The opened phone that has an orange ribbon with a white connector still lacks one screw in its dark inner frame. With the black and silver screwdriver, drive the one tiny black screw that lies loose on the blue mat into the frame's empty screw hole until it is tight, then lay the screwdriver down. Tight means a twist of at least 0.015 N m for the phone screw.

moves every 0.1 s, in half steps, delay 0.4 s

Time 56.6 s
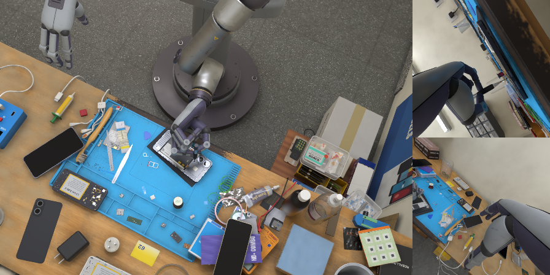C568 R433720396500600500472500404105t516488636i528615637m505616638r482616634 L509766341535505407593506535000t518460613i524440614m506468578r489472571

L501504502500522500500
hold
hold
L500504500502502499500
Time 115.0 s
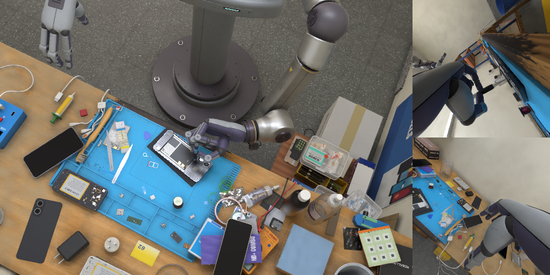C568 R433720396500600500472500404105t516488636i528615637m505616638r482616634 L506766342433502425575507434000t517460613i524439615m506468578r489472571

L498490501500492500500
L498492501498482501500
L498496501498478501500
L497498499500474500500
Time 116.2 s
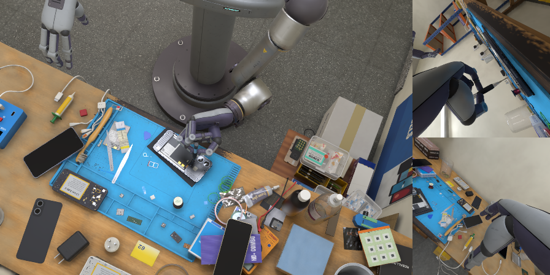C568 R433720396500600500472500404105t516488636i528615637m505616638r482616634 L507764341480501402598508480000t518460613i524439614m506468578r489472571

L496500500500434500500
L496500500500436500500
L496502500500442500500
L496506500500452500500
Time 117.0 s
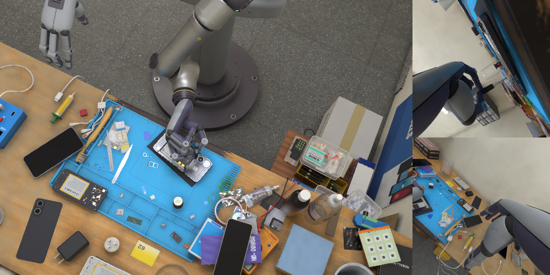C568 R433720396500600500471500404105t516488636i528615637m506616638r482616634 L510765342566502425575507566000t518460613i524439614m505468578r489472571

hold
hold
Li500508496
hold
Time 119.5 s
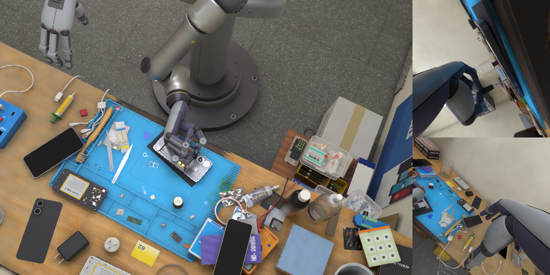C568 R433720396500600500472500404105t516488636i528615637m506616638r482616634 L510767342570503429571511570000t517460613i524440613m506468578r489472571

L502502499500528500500
L500502500500528500500
L501502502500528500500
L503502501500528500500
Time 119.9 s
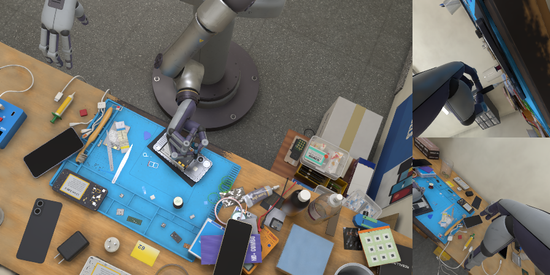C568 R433720396500600500472500404105t516488636i528615637m506616638r482616634 L510767342556503417582511556000t517460613i524440614m505468578r489472571

L502502499500528500500
L502502499502528499500
L500502500500528500500
L503502501500528500500
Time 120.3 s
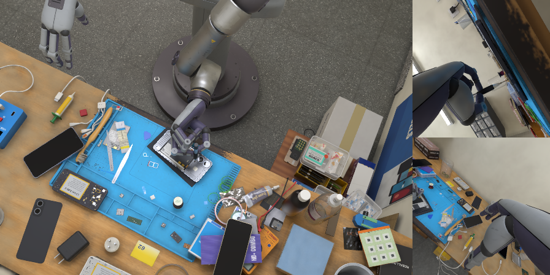C568 R433720396500600500472500404105t516488636i528615637m506616638r482616634 L509766341538503407592511538000t517460613i524440614m505468578r489472571

L503502501500526500500
L503502501500522500500
L500502500
hold
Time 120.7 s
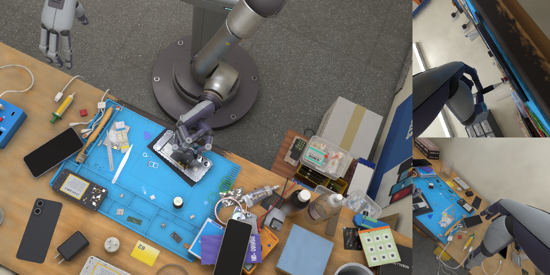C568 R433720396500600500472500404105t516488636i528615637m506616638r482616634 L508767341518503402598511518000t517460613i524440614m506468578r489472571

hold
hold
L500496500
L500492500t502491492
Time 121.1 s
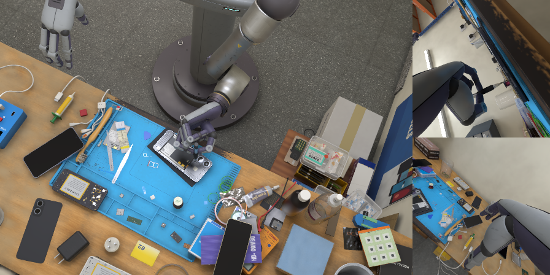C568 R433720396500600500472500404105t516488636i528615637m506616638r482616634 L508767341506504400599511506000t517460613i524440614m505468578r489472571

L499490498501492502500
L499492498502482504500
L497494499500478504500
L499496498499476503500
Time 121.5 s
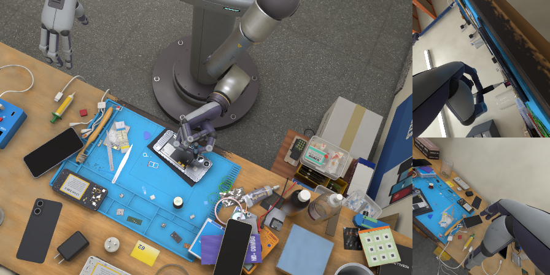C568 R433720396500600500472500404105t516488636i528615637m506616638r482616634 L508766341506504400599511506000t517460613i524440614m505468578r489472571

L498498496500464500500
L496498497500450500500
L496500500500442500500
L496500502500440500500
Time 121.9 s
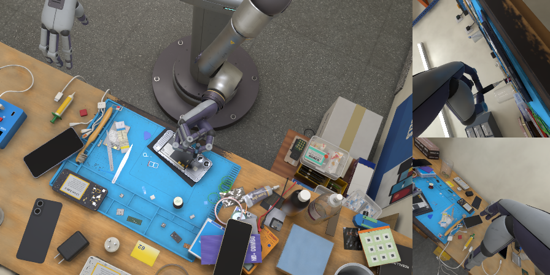C568 R433720396500600500472500404105t516488636i528615637m505616638r482616634 L508765341516505401598513516000t518460613i524440614m505468578r489472571

L496504502500448500500
L496506502500458500500
L500506500500474500500
hold
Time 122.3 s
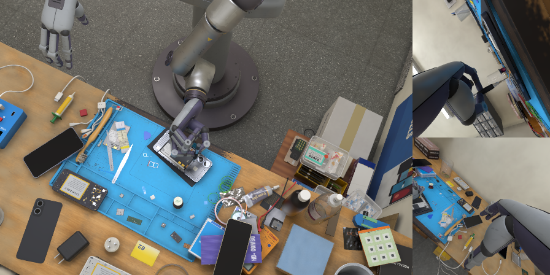C568 R433720396500600500472500404105t516488636i528615637m506616638r482616634 L510765341552504415584514552000t518460613i524440614m506468578r489472571

L500502500
hold
hold
hold
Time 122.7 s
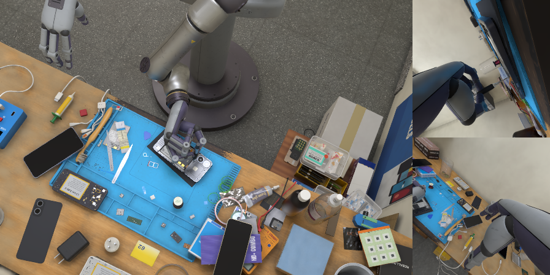C568 R433720396500600500472500404105t516488636i528615637m506616638r482616634 L510766342572505431568514572000t518460613i524440614m506468578r489472571

L500498500503500496500
L500498500504500494500
L500498500504500494500
L500500500504500494500
hold
L500502500
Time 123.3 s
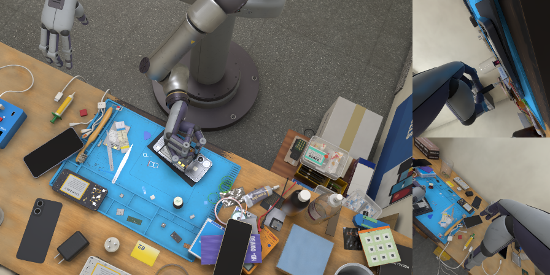C568 R433720396500600500472500404105t516488636i528615637m505616638r482616634 L510766342572504431568512572000t518460613i524440614m506468578r489472571

hold
hold
hold
hold
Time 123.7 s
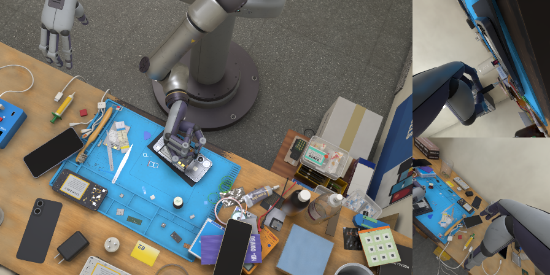C568 R433720396500600500472500404105t516488636i528615637m506616638r482616634 L510766342572503431569508572000t518460613i524440614m506468578r489472571

L500502500
hold
L500502500
L500502500
L500504500
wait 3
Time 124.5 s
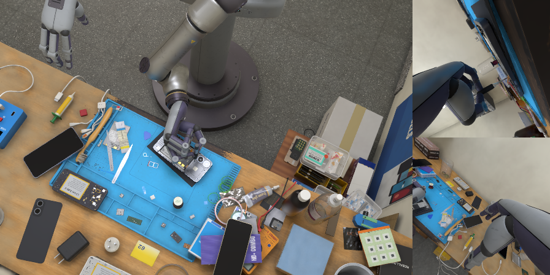C568 R433720396500600500472500404105t516488636i528615637m506616638r482616634 L510766342572503431569508572000t518460613i524440614m506468578r489472571

L501504502502504499500
L501504502502510499500
L503504501500516500500
L502504499500520500500
L500502500500520500500
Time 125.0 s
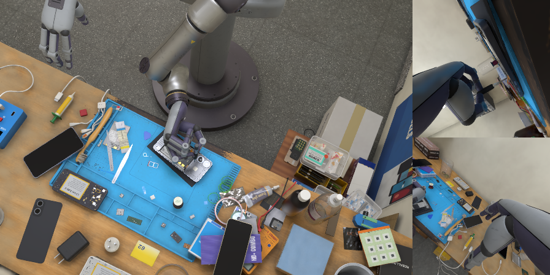C568 R433720396500600500472500404105t516488636i528615637m506616638r482616634 L510766342572503431569508572000t517460613i524440614m505468578r489472571

L501502502500520500500
L503504501500518500500
L502504499500516500500
L500502500
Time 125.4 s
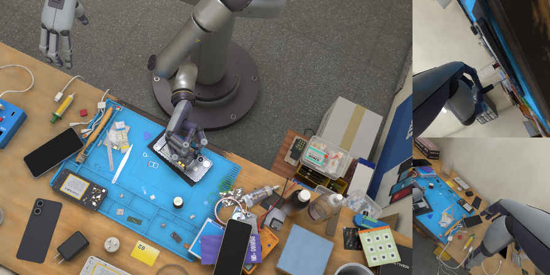C568 R433720396500600500472500404105t516488636i528615637m505616638r482616634 L510766342565503424576508565000t517460613i524439614m506468578r489472571

hold
hold
hold
L500504500499506498500
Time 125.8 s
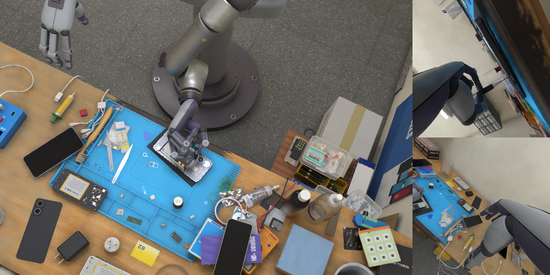C568 R433720396500600500472500404105t516488636i528615637m505616638r482616634 L510766341553503415584508553000t517460613i524439614m505468578r489472571

L501504502499512498500
L503502501502520499500
L502502499502524499500
L502502499500526500500
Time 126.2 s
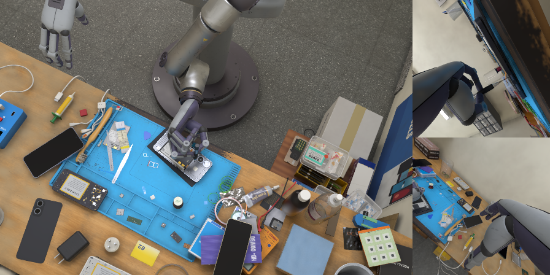C568 R433720396500600500472500404105t516488636i528615637m506616638r482616634 L509766341552503415585508553000t517460613i524439614m505468578r489472571

L501504502500526500500
L501504502500526500500
L501504502500526500500
L503502501500526500500
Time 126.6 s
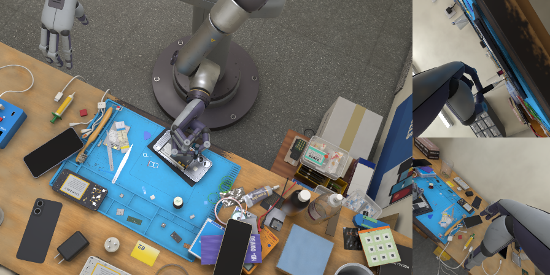C568 R433720396500600500472500404105t516488636i528615637m505616638r482616634 L509766341539503408592507539000t517460613i524439614m506468578r489472571

L500502500500526500500
L500504500500524500500
L500504500500520500500
L501504502
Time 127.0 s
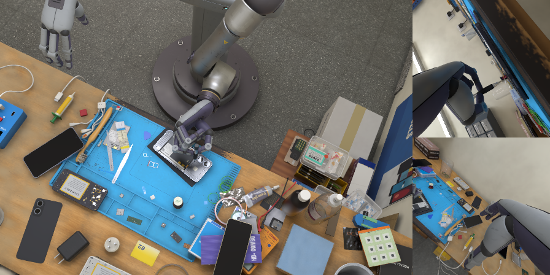C568 R433720396500600500472500404105t516488636i528615637m505616638r482616634 L509766341524503403597508524000t517460613i524439614m505468578r489472571

hold
hold
hold
L502502499
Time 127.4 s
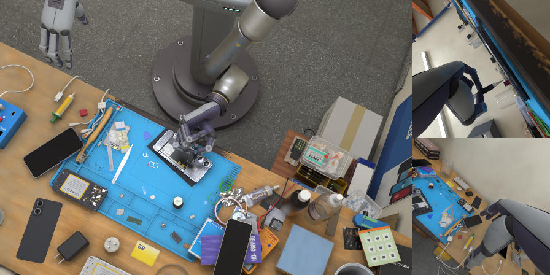C568 R433720396500600500472500404105t516488636i528615637m506616638r482616634 L508766341506503400599508507000t517460613i524439614m505468578r489472571

L502500499
hold
L500502500499502498500
L500502500499506498500
L500504500500512500500
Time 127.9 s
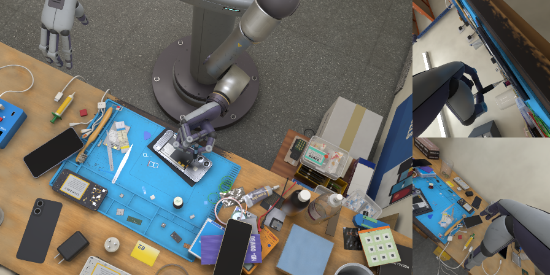C568 R433720396500600500472500404105t516488636i528615637m505616638r482616634 L508766341506503400600508506000t517460613i524439614m506468578r489472571

L500504500500520500500
L500504500500526500500
L502502499500526500500
L502502499500526500500
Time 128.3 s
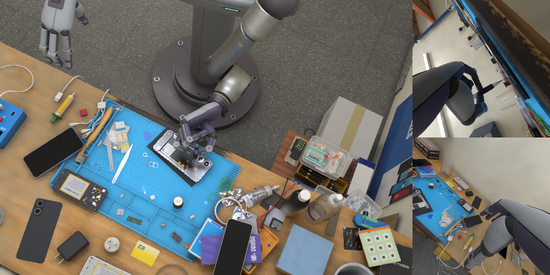C568 R433720396500600500472500404105t516488636i528615637m506616638r482616634 L508766341504503400600507504000t518460613i524439614m505468578r489472571

L501502502500528500500
L501502502500528500500
L500502500500528500500
L502502499500528500500
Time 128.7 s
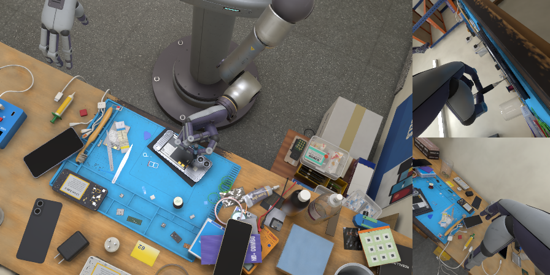C568 R433720396500600500472500404105t516488636i528615637m505616638r482616634 L507766341488502401599507488000t517460613i524439614m506468578r489472571

L502502499500526500500
L502502499500524500500
L500502500500522500500
L500504500500518500500
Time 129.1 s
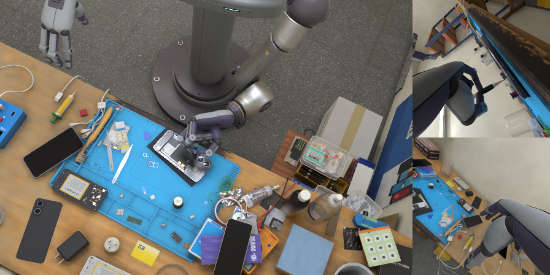C568 R433720396500600500472500404105t516488636i528615637m506616638r482616634 L507766341471502404596507471000t517460613i524439614m505468578r489472571

L500504500500510500500
hold
hold
L500498500
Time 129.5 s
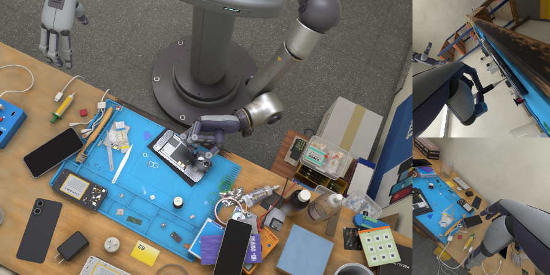C568 R433720396500600500472500404105t516488636i528615637m505616638r482616634 L506766341452503412588507453000t518460613i524439614m505468578r489472571

L500494500
L500490500500490500500
L500490500498482501500
L498494501498478501500
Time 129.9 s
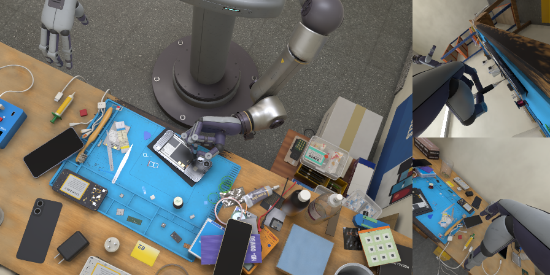C568 R433720396500600500472500404105t516488636i528615637m506616638r482616634 L506766341449503414586507449000t517460613i524439614m505468578r489472571

L499498498500472500500
L496498500500458500500
L496498500500442500500
L497500499500434500500
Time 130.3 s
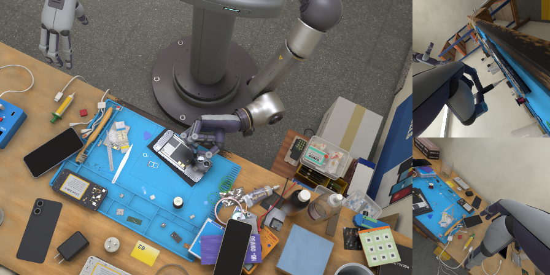C568 R433720396500600500472500404105t516488636i528615637m505616638r482616634 L506765341454502411589507454000t518460613i524439614m505468578r489472571

L500500500500432500500
L498500501500432500500
L496500502500432500500
L496500500500430500500
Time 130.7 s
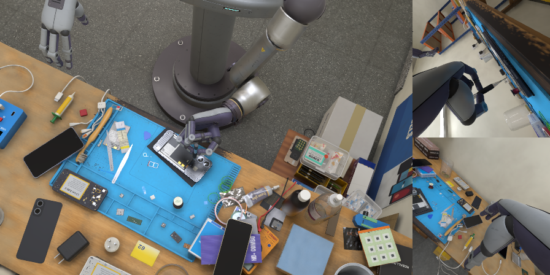C568 R433720396500600500471500404105t516488636i528615637m506616638r482616634 L507764340483502402598508483000t518460613i524439614m505468578r489472571

L496500500500432500500
L494504501502440499500
L496508500503450501500
L498506501501470502500
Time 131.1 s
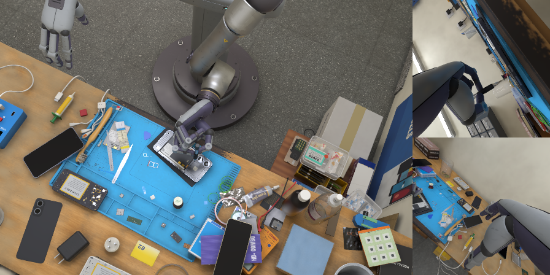C568 R433720396500600500472500404105t516488636i528615637m505616638r482616634 L509764340531502405595508531000t518460613i524439614m505468578r489472571

L498504501
hold
hold
hold
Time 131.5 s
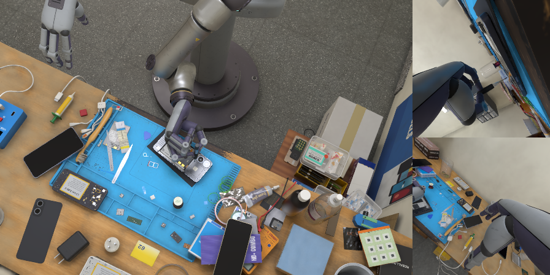C568 R433720396500600500472500404105t516488636i528615637m505616638r482616634 L510765342569503428572507569000t518460613i524439614m506468578r489472571

L500498500499500498500
hold
L500500500499500498500
L500502500
hold
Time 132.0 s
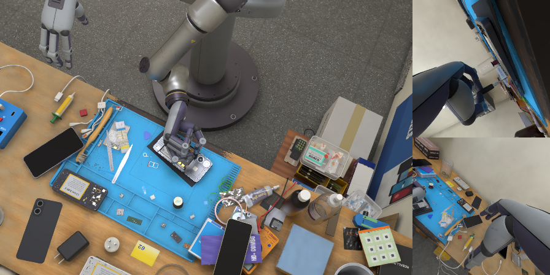C568 R433720396500600500472500404105t516488636i528615637m505616638r482616634 L510766342572503431569508572000t518460613i524439614m505468578r489472571

hold
hold
hold
L501502502
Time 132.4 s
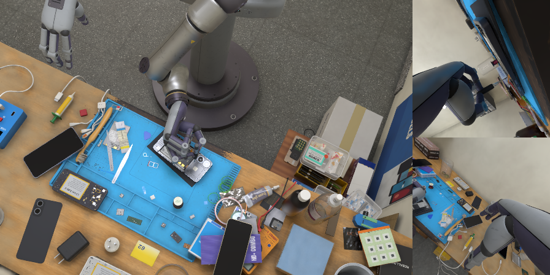C568 R433720396500600500472500404105t516488636i528615637m506616638r482616634 L510766342572502431569507572000t518460613i524439614m506468578r489472571

hold
L500502500
hold
L500504500
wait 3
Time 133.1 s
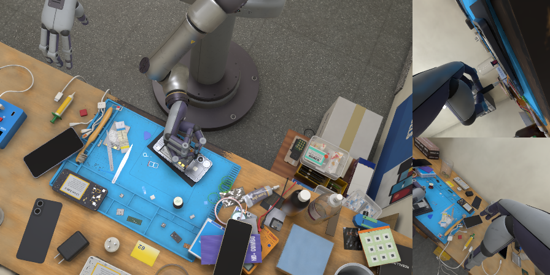C568 R433720396500600500472500404105t516488636i528615637m505616638r482616634 L510766342572502431569507572000t518460613i524439614m506468578r489472571

L502502499502504499500
L502504499502510499500
L501504502500516500500
L501502502500520500500
L501502502500520500500
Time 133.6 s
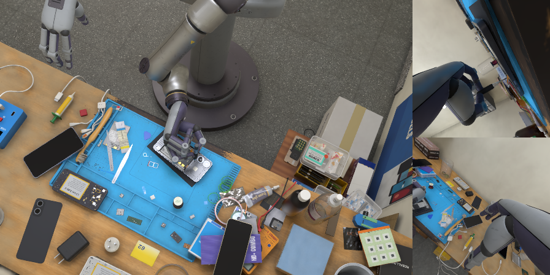C568 R433720396500600500472500404105t516488636i528615637m506616638r482616634 L510766342572502431569507572000t518460613i524439614m505468578r489472571

L500502500500520500500
L502502499500518500500
L502502499500514500500
L500502500500510500500
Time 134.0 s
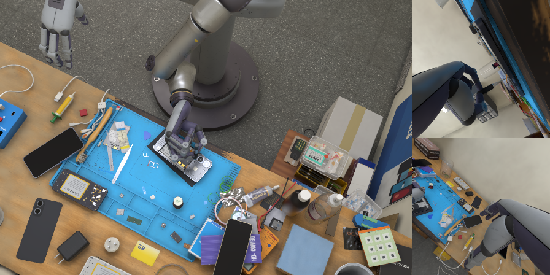C568 R433720396500600500472500404105t516488636i528615637m506616638r482616634 L510766342565502424576507565000t517460613i524439614m505468578r489472571

hold
hold
L500500500
L500498500
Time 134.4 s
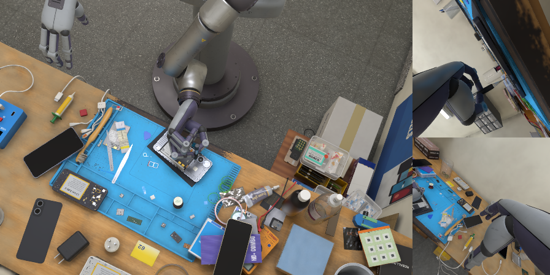C568 R433720396500600500472500404105t516488636i528615637m506616638r482616634 L510766341554502416584507554000t518460613i524439614m505468578r489472571

L500496500
L500496500
hold
hold
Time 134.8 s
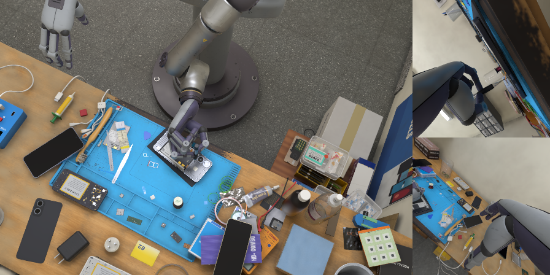C568 R433720396500600500472500404105t516488636i528615637m505616638r482616634 L509766341553502415585507553000t518460613i524439614m506468578r489472571

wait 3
L500502500
hold
L500504500
L500504500
hold
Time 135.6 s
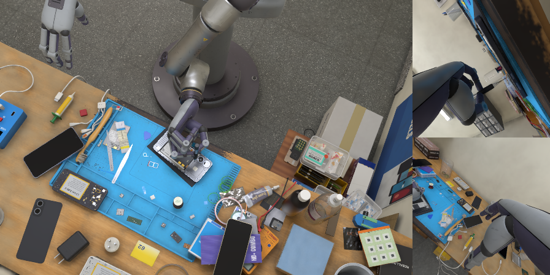C568 R433720396500600500472500404105t516488636i528615637m506616638r482616634 L509766341553502415585507553000t518460613i524439614m506468578r489472571

hold
hold
L500504500
L500504500499502498500
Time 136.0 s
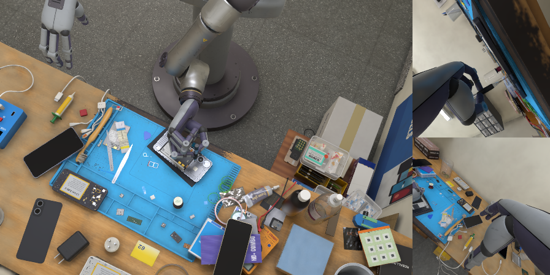C568 R433720396500600500472500404105t516488636i528615637m505616638r482616634 L509766341553502415585507553000t518460613i524439614m506468578r489472571

L500504500499504498500
L501506502
L501506502499504498500
L501508502
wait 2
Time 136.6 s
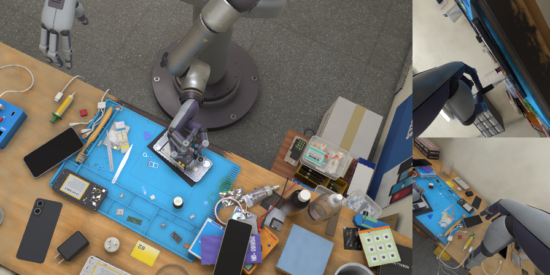C568 R433720396500600500472500404105t516488636i528615637m506616638r482616634 L509766341551501414586507551000t517460613i524439614m505468578r489472571

L501506502500510500500
L501508502500518500500
L503508501500520500500
L503506501499520498500
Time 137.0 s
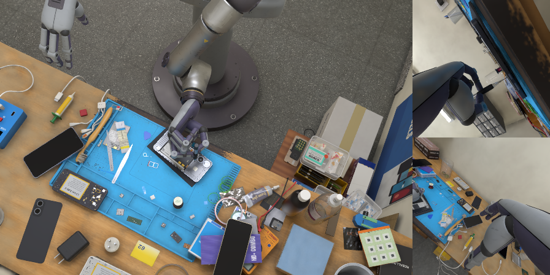C568 R433720396500600500472500404105t516488636i528615637m506616638r482616634 L509766341550500413586507550000t517460613i524439614m505468578r489472571

L503506501501520497500
L501508502502520499500
L502508499500514500500
hold
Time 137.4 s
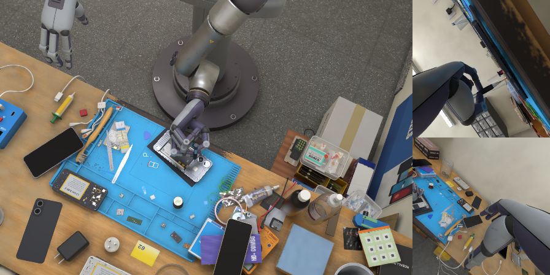C568 R433720396500600500472500404105t516488636i528615637m506616638r482616634 L509766341540500408591508540000t517460613i524439615m505468578r489472571

hold
hold
L501506502500506500500
L501506502500512500500
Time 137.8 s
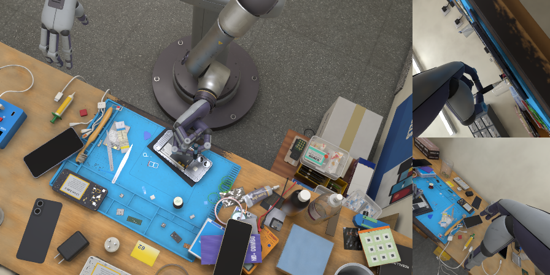C568 R433720396500600500472500404105t516488636i528615637m506616638r482616634 L509766341529500404595507529000t517460613i524439615m506468578r489472571

L503508501500516500500
L501508502500516500500
L501506502500516500500
L501506502500516500500
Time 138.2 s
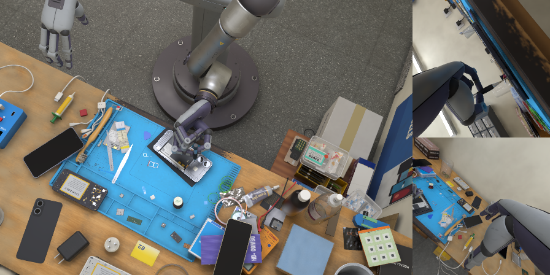C568 R433720396500600500472500404105t516488636i528615637m506616638r482616634 L509766341526500404596508526000t517460613i524439615m505468578r489472571

L503508501500516500500
L500508500499516498500
hold
hold
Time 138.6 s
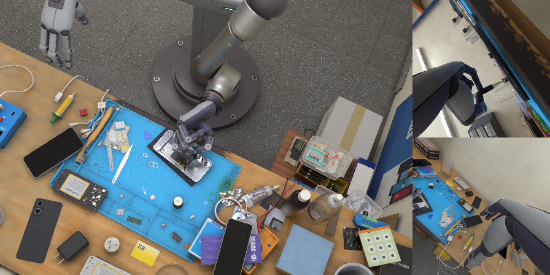C568 R433720396500600500472500404105t516488636i528615637m505616638r482616634 L508766341517500401598508517000t517460613i524439615m505468578r489472571

L501504502
hold
hold
hold
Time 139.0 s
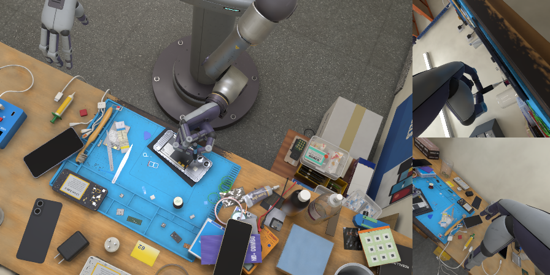C568 R433720396500600500472500404105t516488636i528615637m505616638r482616634 L508767341507499400599508507000t517460613i524439615m506468578r489472571

L500500500
L500496500i499509494
L500494500
L500494500
L500496500503502501500
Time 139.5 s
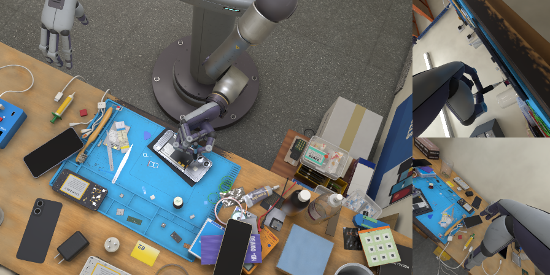C568 R433720396500600500472500404105t516488636i528615637m505616638r482616634 L508767341507499400599508507000t517460613i524439615m505468578r489472571

L500498500506502504500
L500498500506500504500
L500498500505500502500
hold
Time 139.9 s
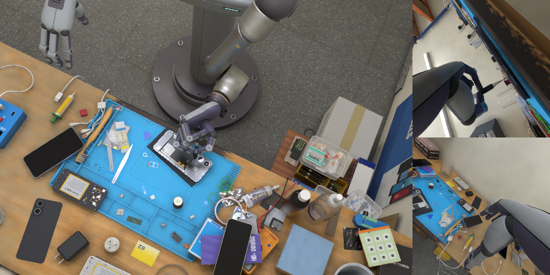C568 R433720396500600500472500404105t516488636i528615637m506616638r482616634 L508766341507500400599508507000t518460613i524439614m506468578r489472571

L502500499
hold
hold
hold
